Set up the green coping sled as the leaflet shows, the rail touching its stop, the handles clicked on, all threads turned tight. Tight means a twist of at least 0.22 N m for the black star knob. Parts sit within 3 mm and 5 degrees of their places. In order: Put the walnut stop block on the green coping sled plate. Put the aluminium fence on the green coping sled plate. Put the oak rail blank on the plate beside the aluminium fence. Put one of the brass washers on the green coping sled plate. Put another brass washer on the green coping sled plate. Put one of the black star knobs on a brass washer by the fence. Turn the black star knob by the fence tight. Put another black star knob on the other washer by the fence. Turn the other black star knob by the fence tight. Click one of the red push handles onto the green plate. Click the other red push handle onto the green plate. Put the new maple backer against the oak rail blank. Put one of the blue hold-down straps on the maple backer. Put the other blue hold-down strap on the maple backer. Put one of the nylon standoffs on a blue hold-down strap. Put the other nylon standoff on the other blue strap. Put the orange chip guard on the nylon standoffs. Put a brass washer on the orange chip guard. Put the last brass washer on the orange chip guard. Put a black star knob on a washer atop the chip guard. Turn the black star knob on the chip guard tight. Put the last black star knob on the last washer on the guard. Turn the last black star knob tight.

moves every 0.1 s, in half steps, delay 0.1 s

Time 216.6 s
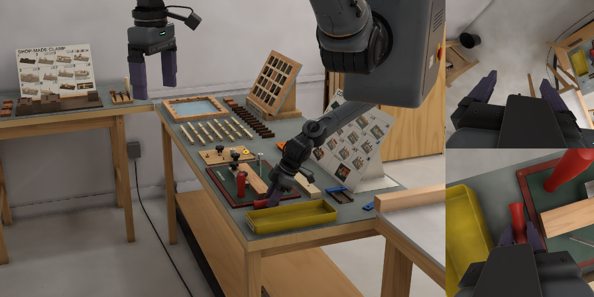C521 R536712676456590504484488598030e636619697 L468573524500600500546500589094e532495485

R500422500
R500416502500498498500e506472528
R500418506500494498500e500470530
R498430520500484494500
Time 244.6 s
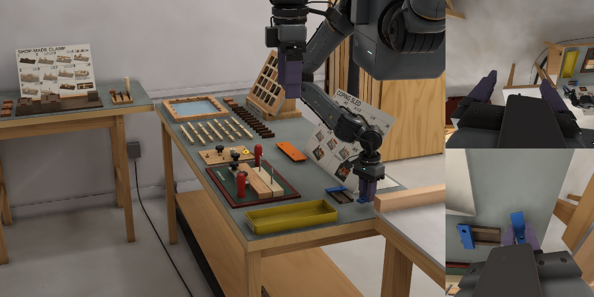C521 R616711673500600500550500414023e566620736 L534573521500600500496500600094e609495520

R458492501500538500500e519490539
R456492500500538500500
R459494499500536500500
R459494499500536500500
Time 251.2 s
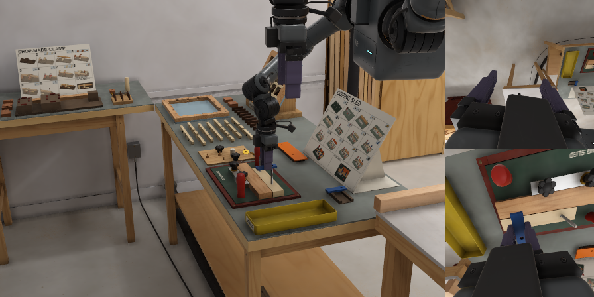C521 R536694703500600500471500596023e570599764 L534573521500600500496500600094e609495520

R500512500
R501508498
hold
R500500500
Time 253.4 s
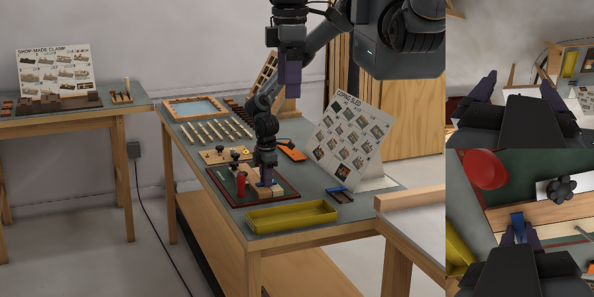C521 R537709703500600500471500596036e571605760 L534573521500600500496500600094e609495520

R500490500
R500474500
R502452501
R506434501e495470520
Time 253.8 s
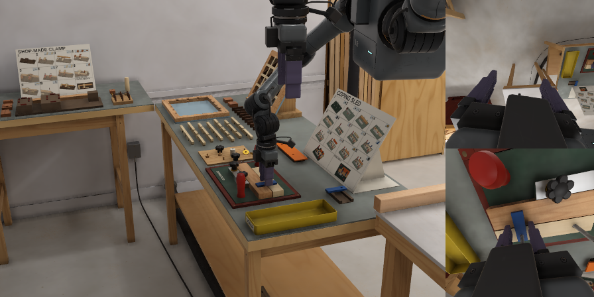C521 R537705703500600500471500596036e571602762 L534573521500600500496500600094e609495520

R524434498500500500512e500468523
R553452496
R581478496
R594500494
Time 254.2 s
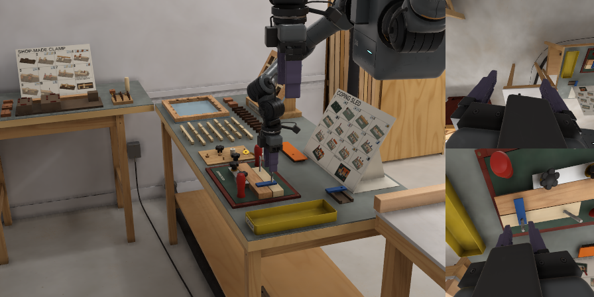C521 R545693703499600500471500596036e574597767 L534573521500600500496500600094e609494520

R595514492
R595518495
R595516495
R595516495
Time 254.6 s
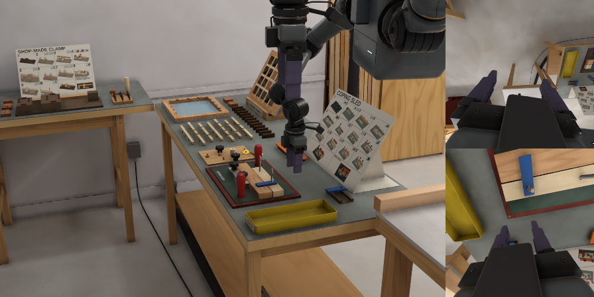C521 R566696702500600500471500596048e583598771 L534573521500600500496500600094e609494520

R596516493
R596516493e536496514
R592518493
R584524495
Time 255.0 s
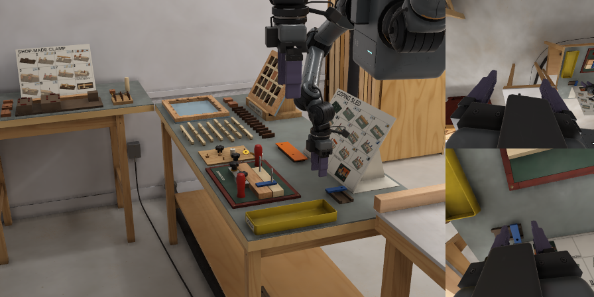C521 R588699700500600500471500596048e592598774 L534573521500600500496500600094e609494520

R565530496
R531534499
R507528500
R500514500
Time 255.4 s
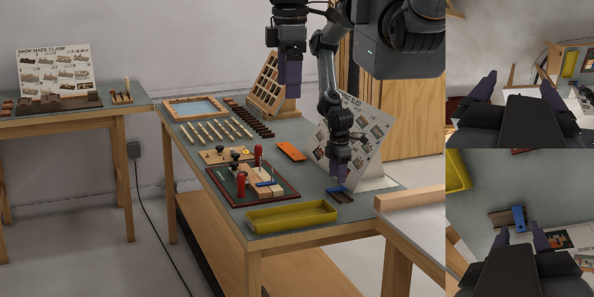C521 R599706700500600500471499596048e596600773 L534573521500600500496500600094e609494520

R500504500
R498502499
hold
hold
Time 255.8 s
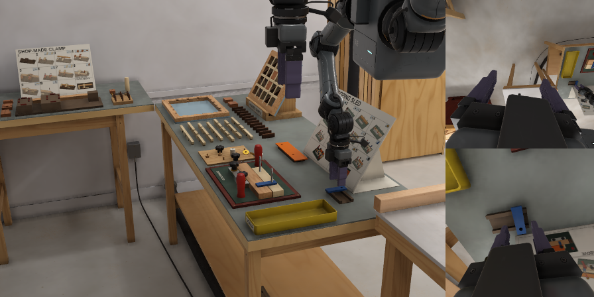C521 R599707700500600500471500596048e596600773 L534573521500600500496500600094e609494520

hold
R498516499
R497534498
R498534496498500499500
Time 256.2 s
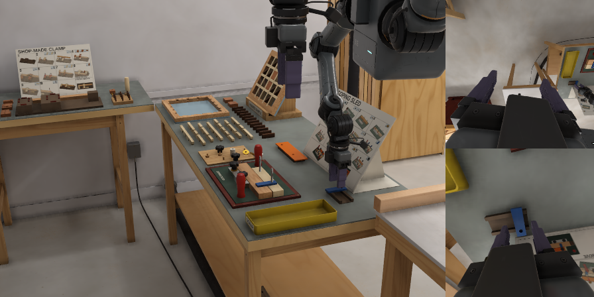C521 R598711700500600500471500596048e595602772 L534573521500600500496500600094e609494520

R498526499
R499514502
hold
hold
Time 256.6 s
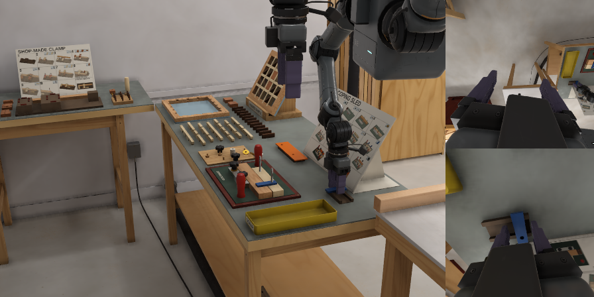C521 R598715700500600500471500596048e595604771 L534573521500600500496500600094e609494520

R500500500500500500460
R500500500500500500460
R500500500500500500460
hold
R500500500500500500466
hold
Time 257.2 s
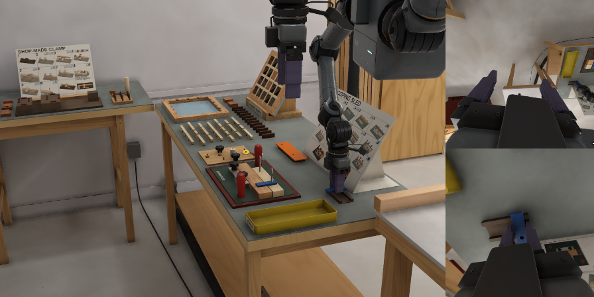C521 R598715700500600500471501596023e595604771 L534573521500600500496500600094e609494520

hold
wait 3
R497480501
R488462505
R458460517e484472516
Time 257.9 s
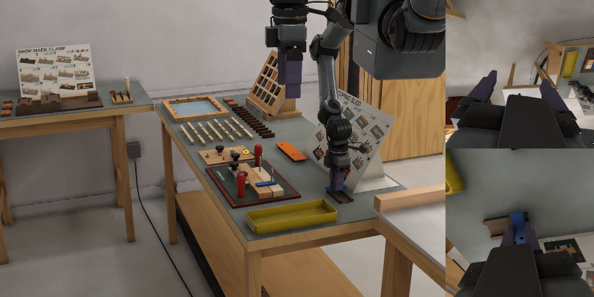C521 R597710700500600499471501596023e595602772 L534573521500600500496500600094e609494520

R428464528e473470514
R408470535
R407476536
R405476535
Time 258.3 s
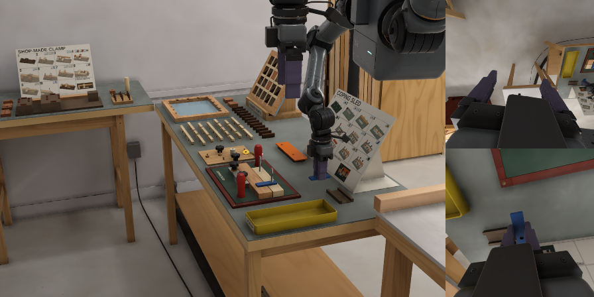C521 R579704707500600499471501596023e590595775 L534573521500600500496500600094e609495520

R405476535
R404478537
R404476537
R404476534
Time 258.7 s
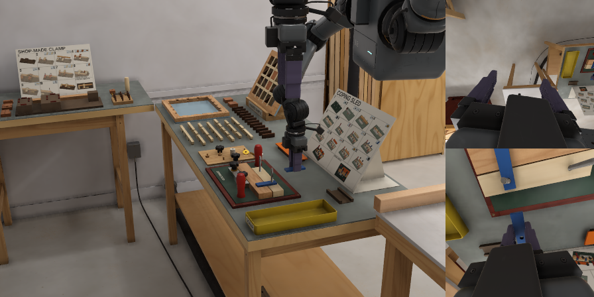C521 R558698715500600499471501596023e584591776 L534573521500600500496500600094e609495520

R404476534e468486495
R405476535e467486493
R410478536e470490492
R429482526
